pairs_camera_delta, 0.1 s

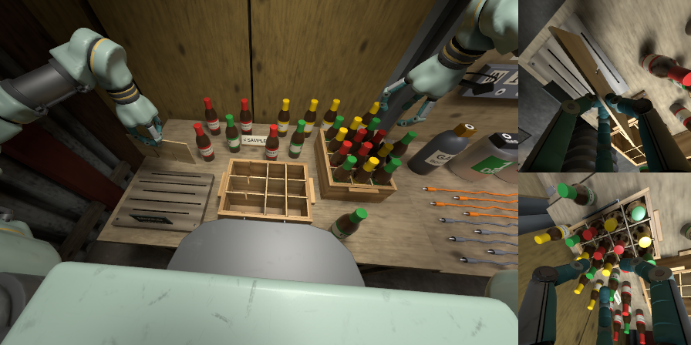R 385 -169 478, 3 35 94, -84 51 -16, 50, tips 0 -33 146, 28 16 146, -29 17 147. L -322 -97 545, 0 58 82, 21 -80 56, 0, tips 0 9 146, 5 -4 145, -5 -4 145. Base. Camera 627, 0 -57 -82

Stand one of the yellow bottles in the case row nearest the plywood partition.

R: position x=-17 y=-61 z=+44 rotation rx=+6.9 ry=+1.7 rz=+2.5 grip=+1 thumb thumb_x=+0 thumb_y=+0 thumb_z=+0 index index_x=+0 index_y=+0 index_z=+0 middle middle_x=+0 middle_y=+0 middle_z=+0 | L: position x=+42 y=+7 z=-10 rotation rx=-0.6 ry=+7.6 rz=+10.0 grip=+38 thumb thumb_x=+0 thumb_y=-29 thumb_z=-20 index index_x=-31 index_y=+20 index_z=-31 middle middle_x=+31 middle_y=+20 middle_z=-31 | base forward=+0 left=+0 turn_left=+0.0
